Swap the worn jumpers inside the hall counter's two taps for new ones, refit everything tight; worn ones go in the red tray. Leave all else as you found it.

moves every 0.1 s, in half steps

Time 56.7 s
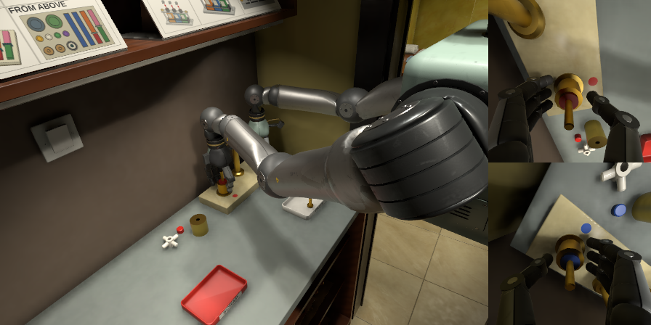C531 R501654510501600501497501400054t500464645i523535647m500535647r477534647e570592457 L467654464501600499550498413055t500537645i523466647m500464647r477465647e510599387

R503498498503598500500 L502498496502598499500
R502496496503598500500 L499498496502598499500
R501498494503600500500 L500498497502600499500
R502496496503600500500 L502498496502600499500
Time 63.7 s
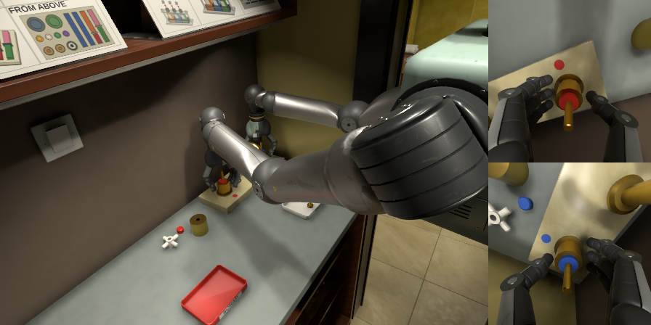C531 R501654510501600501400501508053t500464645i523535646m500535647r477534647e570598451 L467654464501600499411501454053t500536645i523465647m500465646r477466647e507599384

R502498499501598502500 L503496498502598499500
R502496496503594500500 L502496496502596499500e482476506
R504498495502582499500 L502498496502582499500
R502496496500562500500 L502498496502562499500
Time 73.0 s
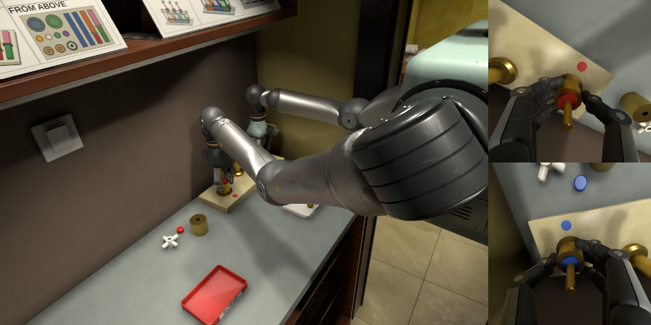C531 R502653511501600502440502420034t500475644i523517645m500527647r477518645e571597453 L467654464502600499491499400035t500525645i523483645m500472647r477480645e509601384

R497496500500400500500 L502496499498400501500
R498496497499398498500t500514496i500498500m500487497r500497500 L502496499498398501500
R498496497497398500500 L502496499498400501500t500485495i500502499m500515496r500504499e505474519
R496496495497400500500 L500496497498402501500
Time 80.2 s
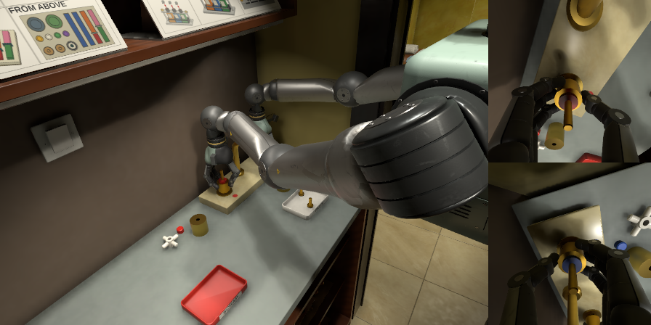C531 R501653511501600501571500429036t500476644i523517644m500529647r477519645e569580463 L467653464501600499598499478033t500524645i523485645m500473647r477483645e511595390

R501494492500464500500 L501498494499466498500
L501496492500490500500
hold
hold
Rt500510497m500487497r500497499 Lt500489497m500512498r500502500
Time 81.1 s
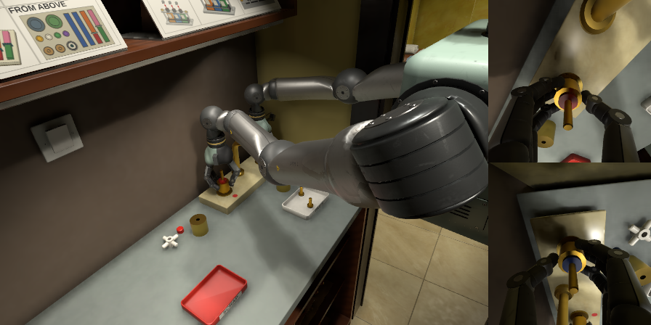C531 R501653511501600501578499438040t500474645i523517645m500531647r477520646e569578463 L467653464501600499599499488037t500526645i523484645m500471647r477482646e512593391

R502496493501504502500t500499500m500501500r500501500 L501498494500504500500t500501500i500499500m500499500r500499500
R504496495500526500500t500497500i500504500m500502500r500503500e501512494 L501496494500526500500t500503500i500496500m500497500r500497500
R502496493500552500500t500493500i500510501m500506499r500509500 L500498493500552500500t500507500i500489501m500494500r500490501
R504498492501576502500t500491500i500514501m500508499r500512500 L499498496502576499500t500510500i500482501m500492500r500487501
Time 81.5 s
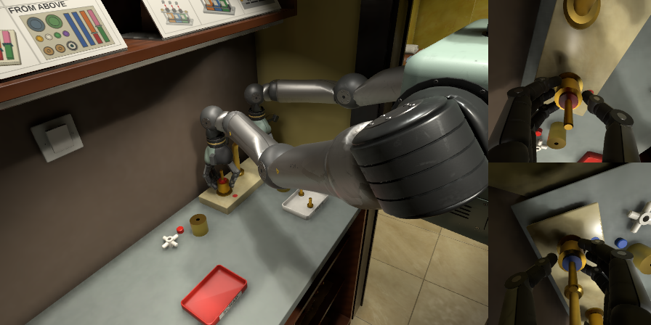C531 R500653511501600501558500419048t500470645i523524645m500535647r477525646e569582462 L467654464501600499593499462045t500530645i523477646m500467647r477476646e511594390

R505498494503592500500i500513502m500505500r500511501 L499498496502592499500i500486501r500488501
R505498494503598500500m500501500 L501496494503598500500m500497499r500492500
R502496493501598502500m500498500 L501498494503598500500t500502500m500501499
R502498493501600502500m500497500 L500498497502600499500
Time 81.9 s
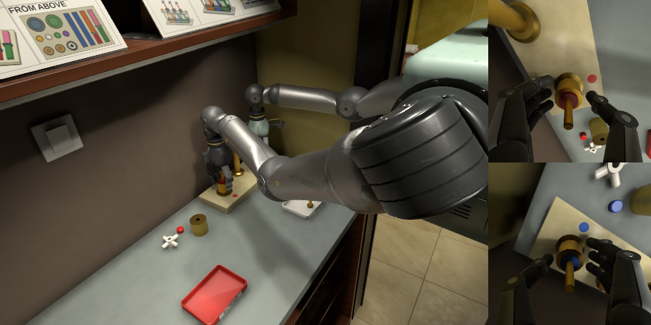C531 R501653511501600501488501401055t500465645i523534647m500537647r477534647e570590458 L467653464501600499542499409054t500536645i523466646m500464646r477466646e510600386

R504496495501600502500m500497500 L500498497502600499500m500502500r500499500
R502498496503600500500 L500496497502600499500
R502498496503600500500 L501498494502600499500
R502496496501598502500m500499500 L502498496502598499500
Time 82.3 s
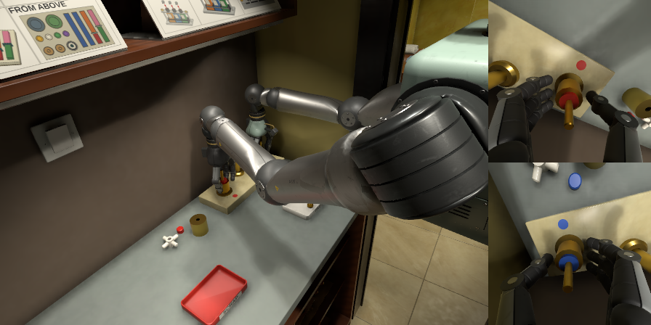C531 R501653510501600501423502437053t500464645i523534647m500535647r477534647e571596454 L467653464501600499468500405053t500536645i523465646m500465646r477466646e509601384

R503496498501598502500 L502498496502598499500
R503498498503598500500 L500496497503600500500
R502498496503598500500 L500498497503598500500
R502498496501598502500 L500498497500598500500e488482507
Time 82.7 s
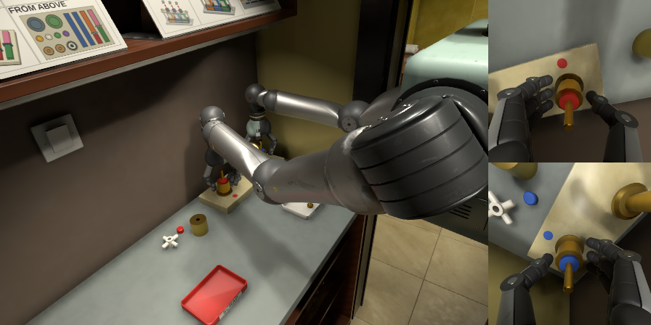C531 R501653510501600501400501498053t500464645i523534647m500535647r477534647e570598451 L467653464501600500416501445053t500536645i523465646m500465646r477466646e508600384

R500498497501600502500 L502498496500600500500
R502498499503598500500 L503498498502598499500
R503496498503594500500 L502498496502594499500
R503496498501582502500 L500496497502582499500
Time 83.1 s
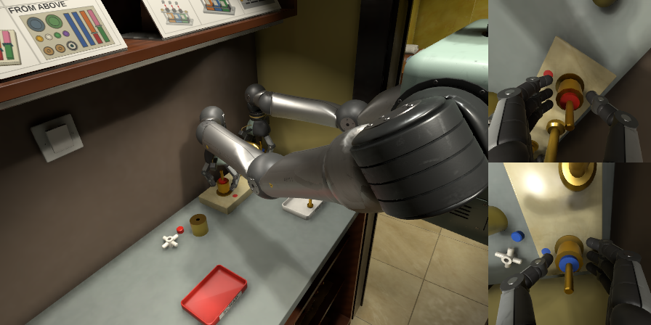C531 R501653510501600501431500572053t500464645i523534647m500535647r477534647e569597450 L467653464501600500403501525053t500536645i523465646m500465647r477466646e505597385

R502496496500564500500 L502498496500564500500
R502498496502534499500 L502496496500534500500
hold
R505498496500500500500
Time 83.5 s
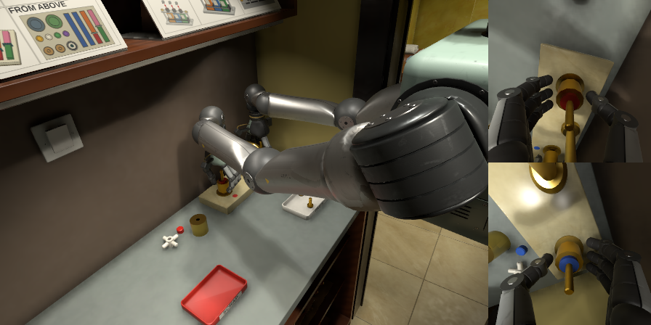C531 R501653510501600502449499586053t500464645i523534647m500535647r477534647e567595450 L467653464501600499411501546053t500536645i523465646m500465647r477466646e503594386

hold
Rt500501500i500498500m500498500r500498500 L503498498t500498500i500501500m500502500r500502500
Rt500505500i500495500m500495500r500495500 Lt500494500i500505500m500505500r500505500
R503498498500498500500t500508500i500491500m500492500r500491500 Lt500491500i500508500m500508500r500508500
Rt500511500i500489500m500489500r500489500 Lt500489500i500511500m500510500r500510500
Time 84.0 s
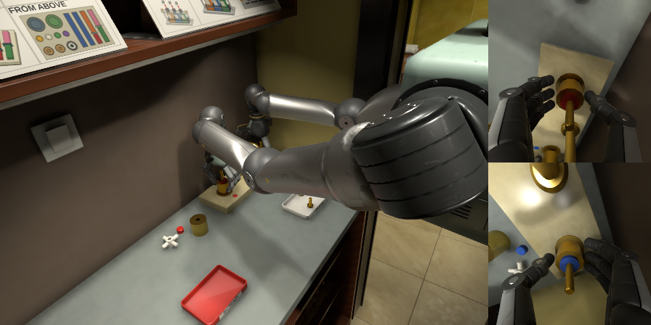C531 R501653510501600501448500586046t500468645i523530647m500531647r477530647e567595450 L467653464501600499411502545044t500532645i523469646m500469647r477470647e503594386

R502496496t500512500i500488500m500488500r500488500 Lt500488500i500512500m500512500r500511500
Rt500506500i500499500m500496500r500499500 Lt500498499i500504500m500504500r500503500
R503496498500496500500t500504499i500500499m500498499r500500499 L504498495500496500500t500494498i500499500m500503499
R502498499500474500500t500509496i500498498m500495497r500499498 L504498495500474500500t500488496i500500499m500506498r500500499
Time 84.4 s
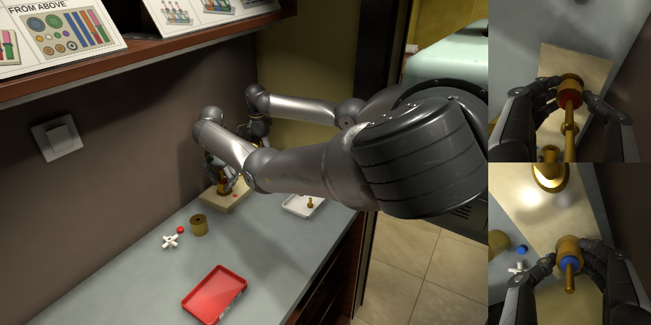C531 R501653510502600501447500585036t500473645i523523647m500526647r477523647e567595450 L467653464501600499410501544038t500529646i523477646m500473647r477477647e503594386

R502498499500450500500t500513495i500495498m500492497r500495498 L502498496500448500500t500483494i500503498m500507497r500504498
R503496498500424500500 L503498498500424500500m500508498
R503494500500408500500t500515495i500495499m500491498r500495499 L505496496498408501500t500484495i500504499m500512497r500505499
R503494500500398500500t500514496m500490498 L506496498498400501500t500486496
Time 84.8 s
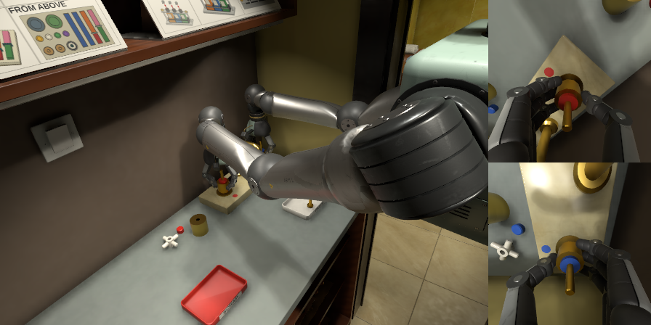C531 R501653510502600502412501547034t500474644i523518645m500526646r477518645e570598450 L467653464502600499400502493036t500525644i523480645m500472647r477480645e506598385

R500494500497398500500 L506496498498398501500m500513497
R500494500497398500500 L506496498498398501500m500514497
R500496500498398501500 L504496499500398503500t500486496
R500496500500398500500 L503496498500398503500
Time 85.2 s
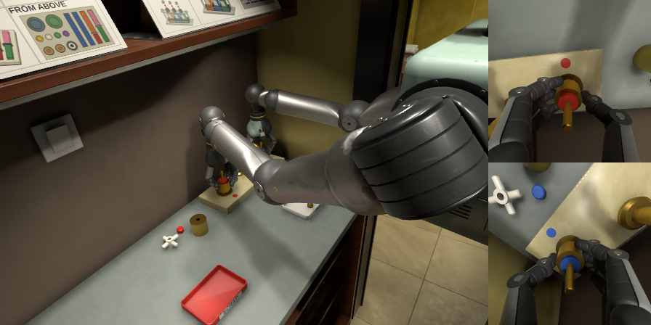C531 R501653510501600501404501472034t500475644i523516644m500526646r477516644e571598452 L467653463501600499433500426036t500525645i523482644m500472647r477481645e508601384

R497494500499398498500m500489498e495476514 L503496498498400501500
R497494500499398498500 L502496499498400501500
R499496498500398500500 L502496499498400501500
R499496498500398500500t500514496i500498500m500487497r500498500 L502496499498398501500
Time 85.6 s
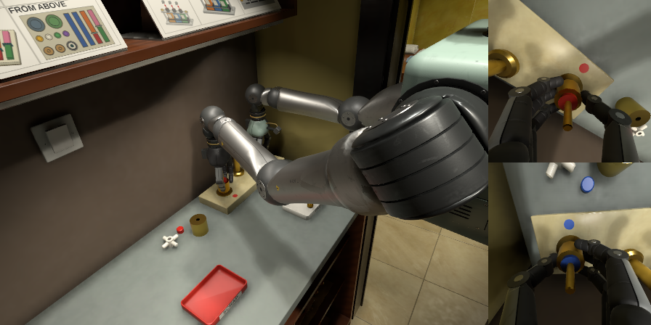C531 R501653511501600502449502414034t500475644i523516644m500527647r477516644e571595454 L467653464501600499503499400036t500525645i523482644m500471647r477481645e510601384

R499494498499398498500 L500496497498398501500
R498496497499400498500 L500496497498402501500
R498496497499400498500 L500498497498402501500t500486496i500501500m500516496r500504499
R501496494499414498500 L499498496498416501500
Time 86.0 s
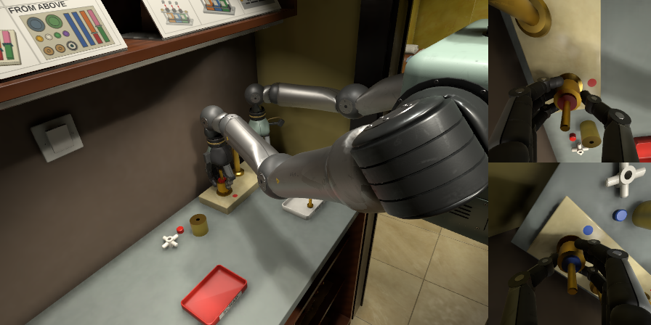C531 R501653511502600501522501403034t500476644i523516645m500527647r477517645e570587460 L467653464501600499571499430035t500524645i523482644m500471647r477481645e511598387

R501496494498434501500 L501498494500436500500
R502492496498462501500i500496499m500485497r500497499 L501494494500464500500e501478514
R502490496 L501492494
hold
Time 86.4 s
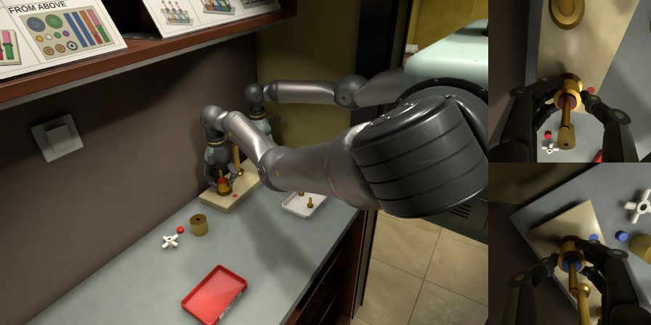C531 R501653511501600501552500415034t500477644i523516645m500528647r477517645e570582462 L467653464501600499589498455035t500524645i523483644m500471647r477481645e511596389

hold
Re499506496
Re501524489
Re502532483
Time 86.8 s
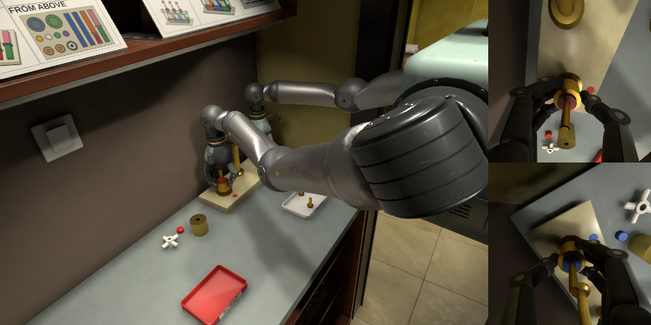C531 R501652511501600501552500414034t500477644i523516645m500528648r477517645e570586460 L467653464501600499589498454035t500524645i523483644m500471647r477481645e511596389

Re501530482
Re499524483
Re501520484
R502494493e497514487 L501494494
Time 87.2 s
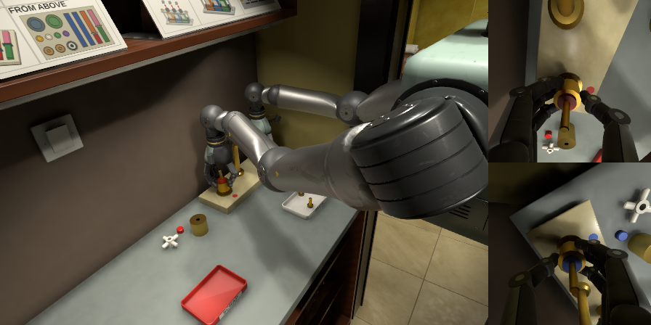C531 R501652511501600500551500414034t500477644i523516645m500528648r477517645e570593456 L467653464501600499589498454035t500524645i523483644m500471647r477481645e511596389

R502488493e498504494 L501482494
R504482495 L501466494
R502474496503522500500 L501454494t500487496m500518495
R502470496503552500500 L501450494
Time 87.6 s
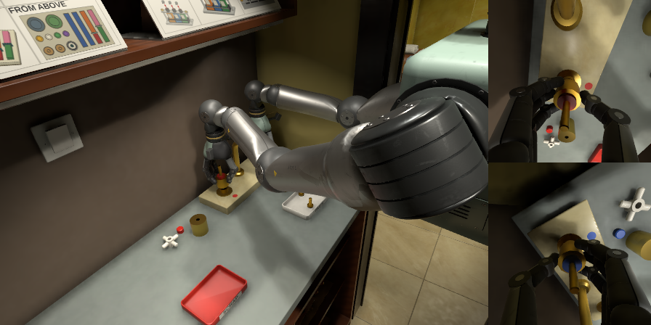C531 R501649511501600501546501411034t500477644i523516645m500528648r477517645e570596454 L467647464501600499589499454035t500524645i523483644m500471647r477481645e510595388

R505470496501578502500 L495458486500498500500
R505472496501596502500 L485472474500494500500
R504476495500604500500 L474488459500492500500
R504476495500604500500 L468500452500490500500
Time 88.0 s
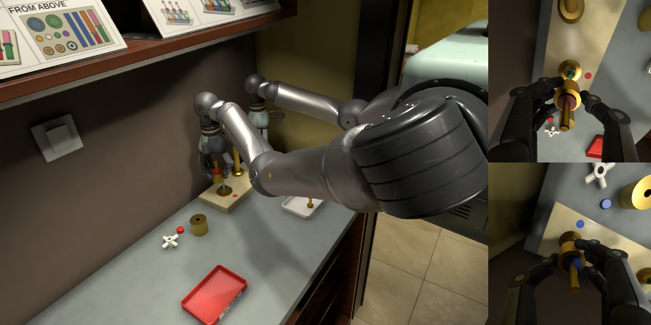C531 R501644511501600501479501402034t500477644i523516645m500528648r477517645e570597452 L464641459501600500590499457035t500524645i523483644m500471647r477481645e505597385

R516480485502568506500 L465510448500490500500
R540490470505524514500 L465520448500490500500
R556498452506498518500 L471524452500490500500
R564500436507492520500 L476528458498490501500
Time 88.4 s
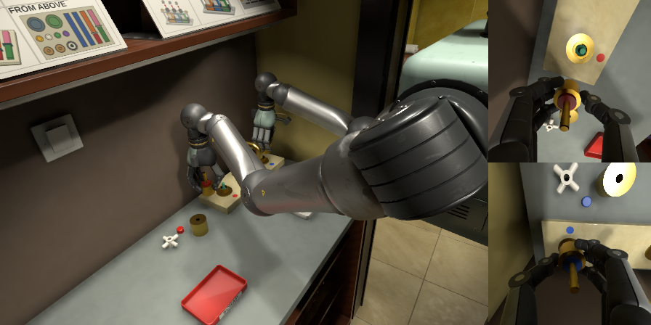C531 R508642505492600504451500413034t500477644i523516645m500528648r477517645e578611445 L456646449501600500594499465035t500524645i523483644m500471647r477481645e501603377

R561500425509492521500e562584430 L479530466498492501500
R552502407506500518500 L480538470500492500500
R536502386501510512500 L482548473500494500500
R507506374496520505500 L491554482500496500500
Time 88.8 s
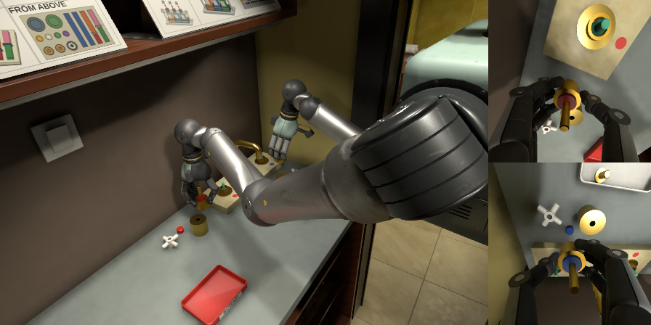C531 R519643485479597509451497413034t500477644i523516645m500528648r477517645e592628427 L451655443501600499595498470035t500524645i523483644m500471647r477481645e502607374

R478510376492532499500 L498548494
R449520391489542489500t500511496i500496498m500484495r500496498 L502536499
R427532405485548481500 L502520499
R426544426487544477500 L502508499
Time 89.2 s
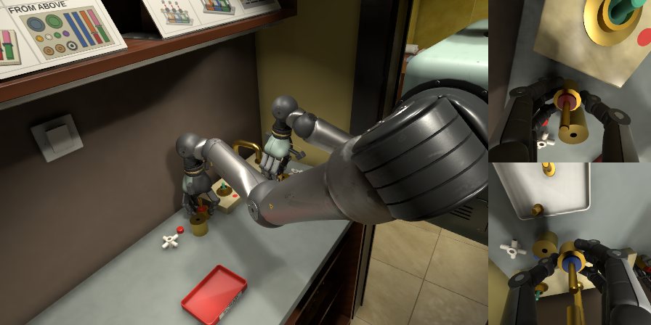C531 R510648460488599506427495432034t500476644i523516645m500527647r477516645e592629425 L451664442501600499596498471035t500524645i523483644m500471647r477482645e504608375

R440552448489534476500
R468556474492520483500
R488556491 L500500497
R502542499
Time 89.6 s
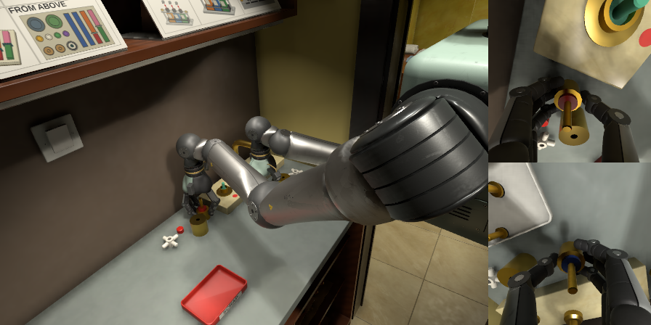C531 R501661453502600502416502446034t500476645i523515645m500527647r477516644e583625424 L451664442501600499596499471035t500524645i523483644m500471647r477482645e504608375

R503522500
R503508500
Ri500498500m500487497r500498500
R502502499
